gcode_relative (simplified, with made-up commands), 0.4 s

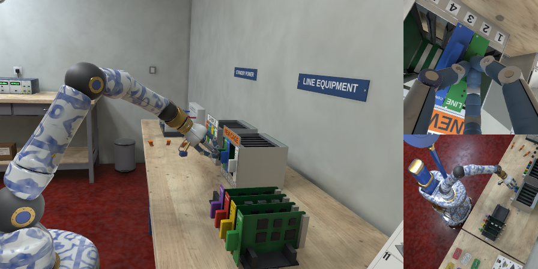R 636 294 102, 78 -1 -63, 1 100 0, 1, tips 0 -8 148, 13 1 149, 3 3 142. Base. Camera 313 -689 432, 25 94 -25, 97 -24 5

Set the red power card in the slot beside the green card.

G91 G1 X-47.1 Y-52.0 Z13.9 A0.5 B2.6 C-0.3 S18.1
M100 (thumb) 0.0 -13.5 2.2
M100 (index) 12.3 8.5 3.0
M100 (middle) -13.1 6.9 2.8
M100 (base) 0.2 0.0 0.0
